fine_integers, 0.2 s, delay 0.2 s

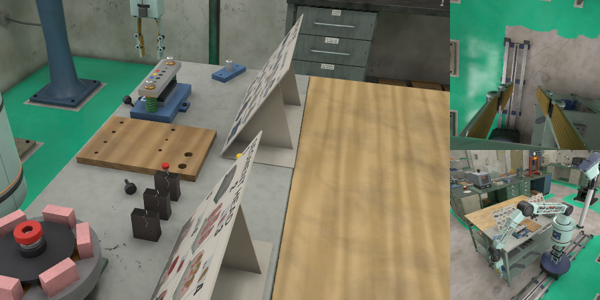R 991 -127 780, 0 0 -100, 0 -100 0, 68. Base. Camera -727 -860 1515, 81 18 -56, 24 -97 2
99093,-12666,77970,31414,47,-31,6777,0,0,0

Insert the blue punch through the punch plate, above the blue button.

99095,-12669,73362,31410,60,-44,6780,6,0,0
